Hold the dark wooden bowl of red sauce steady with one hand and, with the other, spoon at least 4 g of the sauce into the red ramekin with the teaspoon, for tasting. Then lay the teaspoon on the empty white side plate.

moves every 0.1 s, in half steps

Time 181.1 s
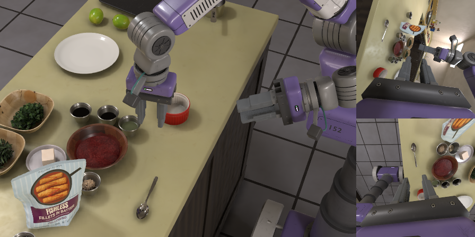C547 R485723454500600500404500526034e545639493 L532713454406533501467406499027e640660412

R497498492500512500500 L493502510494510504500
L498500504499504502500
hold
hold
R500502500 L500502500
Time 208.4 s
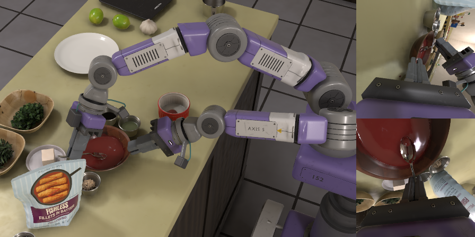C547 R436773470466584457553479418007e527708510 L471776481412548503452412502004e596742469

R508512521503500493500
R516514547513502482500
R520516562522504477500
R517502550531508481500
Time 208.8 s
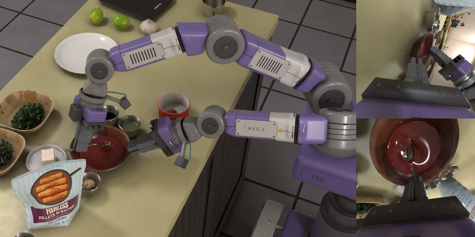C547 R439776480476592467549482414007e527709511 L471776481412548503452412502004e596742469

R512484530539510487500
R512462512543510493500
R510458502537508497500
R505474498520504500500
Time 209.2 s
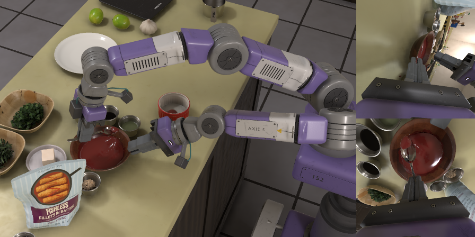C547 R442768483479598495543505410007e527709501 L471776481412548503452412502004e596742469

hold
hold
hold
hold
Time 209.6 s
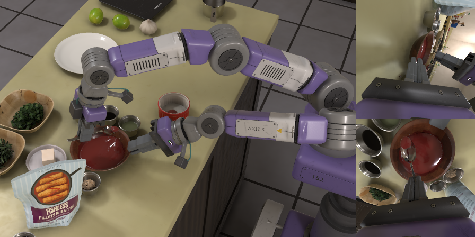C547 R442768483479598496542505410007e527709500 L471776481412548503452412502004e596742469

hold
hold
R514496509499498497500
R531494519498496495500
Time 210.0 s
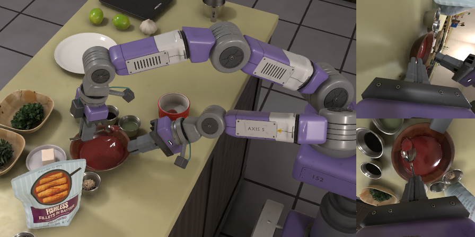C547 R444768484480598495543504410007e528707501 L471776481412548503452412502004e596742469

R556490535496492494500
R577488547494488493500
R592488554495486497500
R597494558497486501500
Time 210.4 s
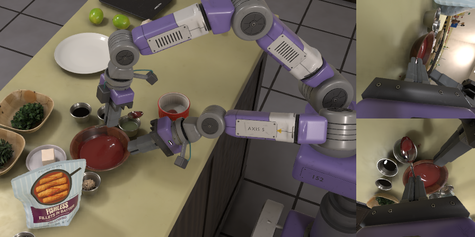C547 R461766495482598490551500414007e540691511 L471776481412548503452412502004e596742469

R597492556494488508500
R592488554489488515500
R578482545479490526500
R560476537472494538500
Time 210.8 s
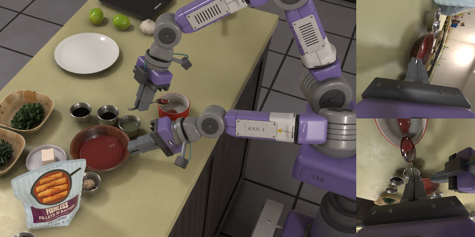C547 R479762506468592476558499418007e562676520 L471776481412548503452412502004e596742469

R541474526473498540500
R526474519473498538500
R520476514473498538500
R520478514473500538500
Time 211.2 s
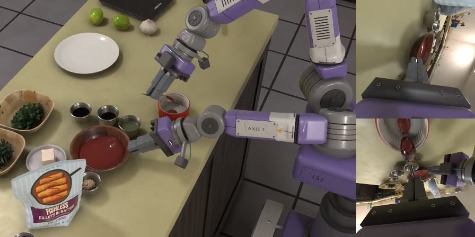C547 R485757510443571459558500419007e578671525 L471776481412548503452412502004e596742469

R520482514472500538500
R522482515471498539500
R525482518471498544500
R527484522469500547500
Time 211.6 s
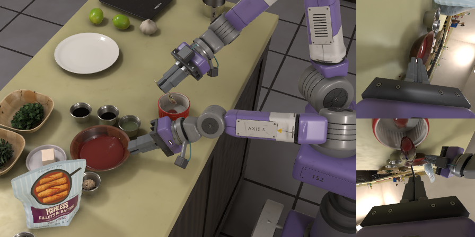C547 R491753514426540446559499419007e580672529 L471776481412548503452412502004e596742469

R528488524470502546500
R525494523475502539500
R517496515483500527500
R508498506491498514500
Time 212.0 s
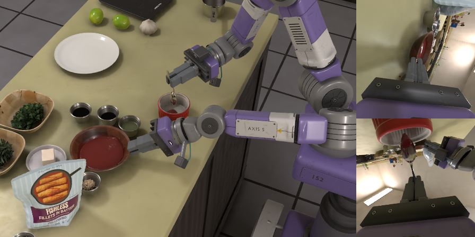C547 R496752518419511443558500418007e563677525 L470776481412548503452412502004e596742469

hold
hold
R495502496503500493500
R485504489510500483500
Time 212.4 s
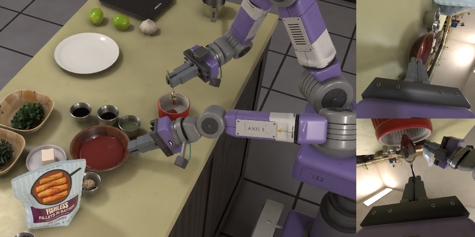C547 R495752518419514442558500419007e562677525 L470776481412548503452412502004e596742469

R478506481521498470500
R472510476528498458500e594472515
R469512477533500453500
R469514481534502456500
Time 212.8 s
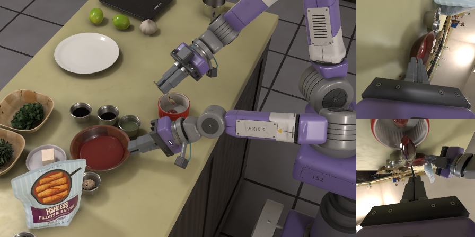C547 R489754512430549448559499420007e579672528 L471776481412548503452412502004e596743469

R472516485530502459500
R475520486529502461500
R473522483528502462500
R469524477527502462500
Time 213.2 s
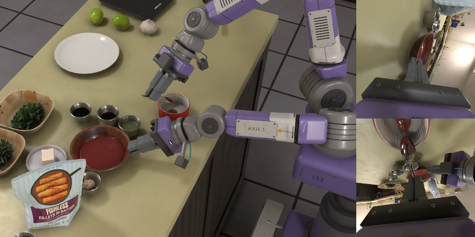C547 R483758508448577463559500419007e577672525 L471776481412548503452412502004e596742469

R465526475525502461500
R454528466525504461500
R440526453522506462500
R428516438509506476500
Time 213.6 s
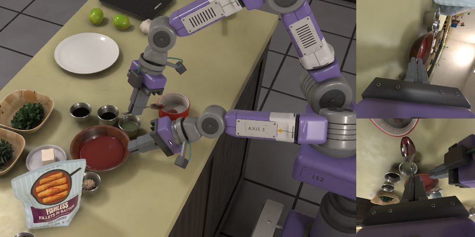C547 R471763498472593478557497418007e559678519 L471776481412548503452412502004e596742469

R419502432494506495500
R417492428482504505500
R414488425479504508500
R414490425477504507500
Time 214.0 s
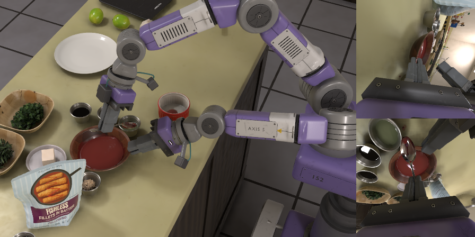C547 R453762482470590468554488417007e543688514 L471776481412548503452412502004e596742469

R415492427476504509500e441560486
R422502435481502509500e443564485
R431516444486502507500
R453524458491502505500
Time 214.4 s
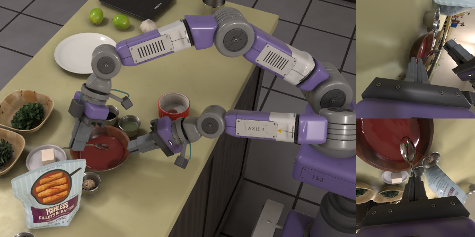C547 R437764468466584457553480418007e531703509 L471776481412548503452412502004e596742469

R473526478
R493536506500500500500
R506548525
R509536524501500498500
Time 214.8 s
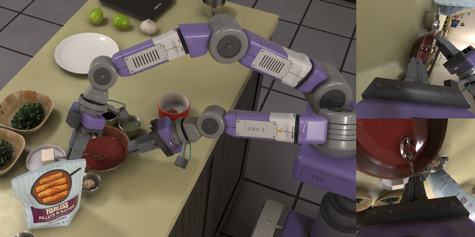C547 R436773470466584457553479418007e528707509 L471776481412548503452412502004e596742469

R505514518
R511512534508502488500
R521518560518504475500
R517508559529506476500
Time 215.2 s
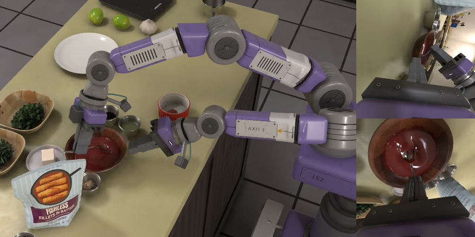C547 R439776479475591466549481415007e527709510 L471777481412548503452412502000e596742469

R511496534528506487500
R507494510518504495500
hold
R499500502
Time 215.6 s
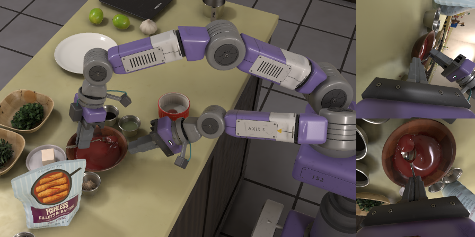C547 R440775482478595477546489412007e526710506 L471776481412548503452412502000e596743469

hold
hold
hold
hold
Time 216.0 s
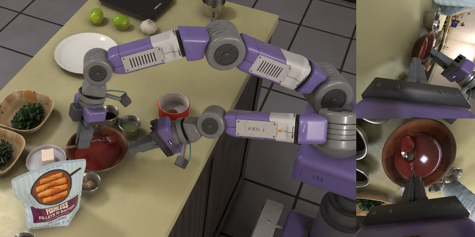C547 R440775482478595476547489412007e526710506 L471776481412548503452412502000e596742469

L500500500500500504522
R499498497 L500500500501500507500
R497496497 L498500499500500509500
R497496497 L495502497501500512500
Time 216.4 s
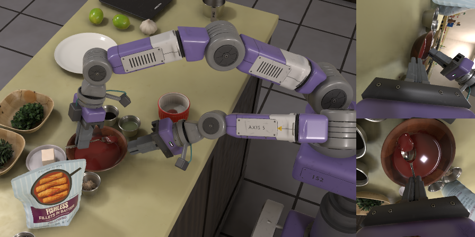C547 R440774481478595476547489412007e526710506 L470776481410543503457410502011e596740467

R498496499 L492502498502500510500
R498498499 L489502499501500507500
L489500499
L489500499499500502500
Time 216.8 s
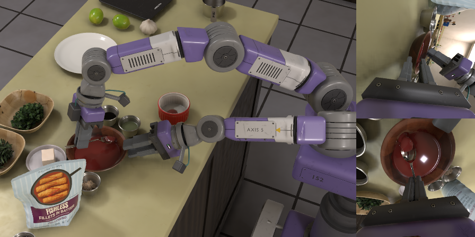C547 R439774481478595476547489412007e526711505 L468777481408538504462408501022e596744469

hold
L499502497
hold
hold
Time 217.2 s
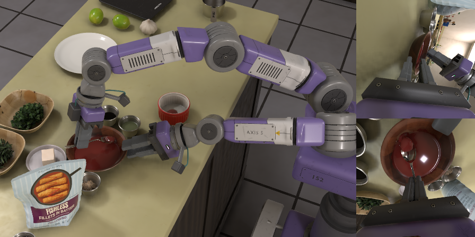C547 R439774481478595476547489412007e526711505 L468777480408538503462408501022e596746470

L500498500500500500484
hold
L500498500
hold
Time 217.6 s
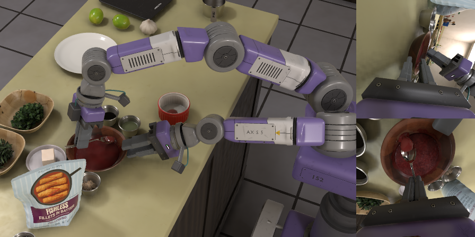C547 R439774481478595476547489412007e526711505 L468777480408538503462408501020e596746470

hold
hold
hold
hold
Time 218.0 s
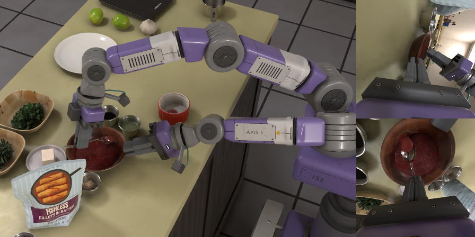C547 R439774481478595476547489412007e526711505 L468777480408539503461408501007e596746470

L500498500499500502497
hold
L498498499502500501505
R500500500
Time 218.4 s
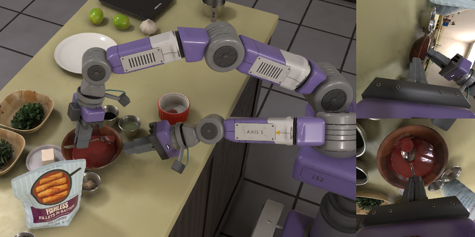C547 R439774481478595476547489412007e526711505 L468776480408538504462408501000e596746470

L500502500500500500500
hold
hold
L500500500
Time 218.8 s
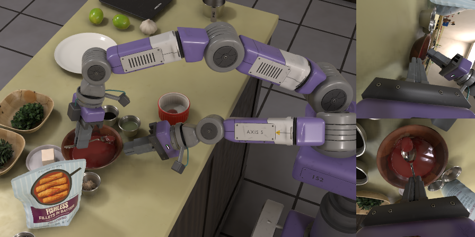C547 R439774481478595476547489412007e526711505 L468777480408538503462407501001e596746470

hold
hold
hold
R500500491502500501500 L508496502500500496525
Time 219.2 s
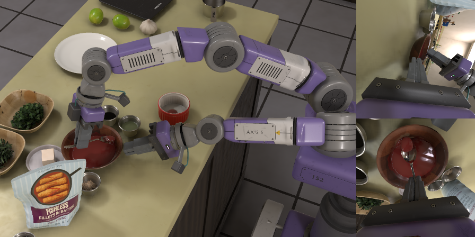C547 R439774481478595476547489412007e526711505 L468777481408538504462408501001e596746470

R500502480504502502500 L520496500499500488500
R499502469505502503500 L536494494499498482500
R500502462505502503500 L544492496499498478500
R502502463505502503500 L537492495498500481500
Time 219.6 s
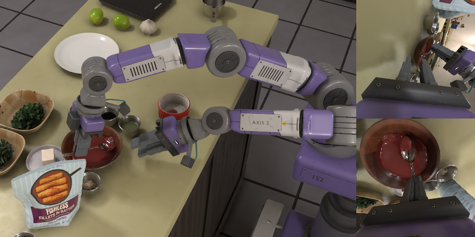C547 R439774474476595480545493411007e526711501 L475775480414550502450414501026e598734463

R505502465504502502500 L527496499500500487500
R513502477 L514498498500500491500
R518502489503500499500
R521498492 L501500503
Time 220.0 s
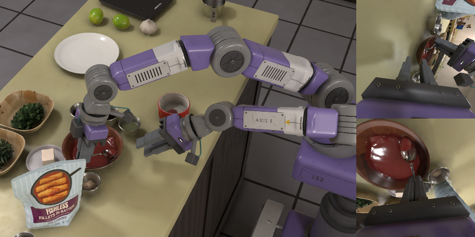C547 R442775469476595483545495411007e528709498 L478774480416555502445416502026e599730461

R525500494
R525500494
R523500493 L500498500
R519500493
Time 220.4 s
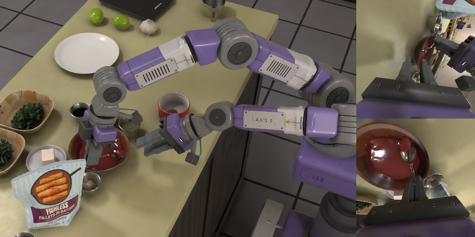C547 R447775468476595483545495411007e531703499 L478774480416555502445416502026e599730461

R515500496
hold
R497500501
hold
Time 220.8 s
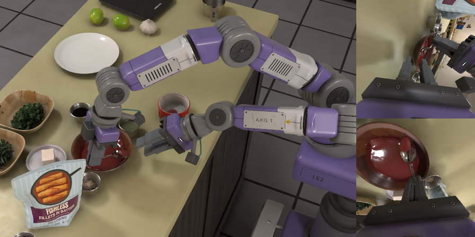C547 R448775468476595483545495411007e532702499 L478774480416555502445416502026e599730461

hold
hold
hold
hold
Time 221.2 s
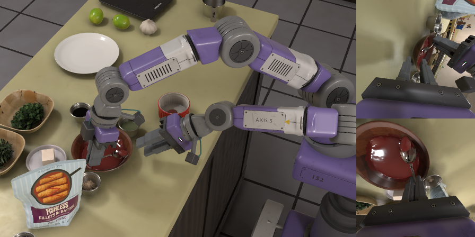C547 R448775468476595483545495411007e532702499 L478774480416555502445416502026e599730461

R492500503
R482498505499500502500
R474494503494498504500 L490504502500500504500
R472488498489494506500 L480508504500500509500
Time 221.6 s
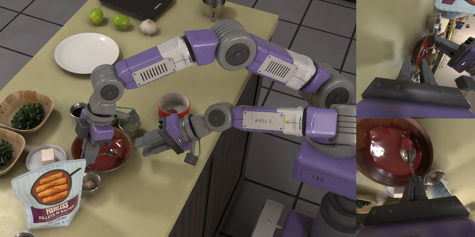C547 R444774468474594479546493411007e530704499 L476775480415553502447415502026e599731462

R478486494484488510500 L471512506500500509500
R485482489480486515500 L467514505500500509500
R489478486477486516500 L476512504501500507500
R489478486475484515500 L485508500
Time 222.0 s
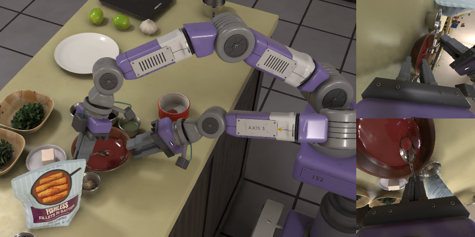C547 R441770466468587462556485419007e530703505 L471777481412548503452412501026e596741468

R489480486475484515500
R490482489478486514500
R493484490482488511500
R496488494488492508500
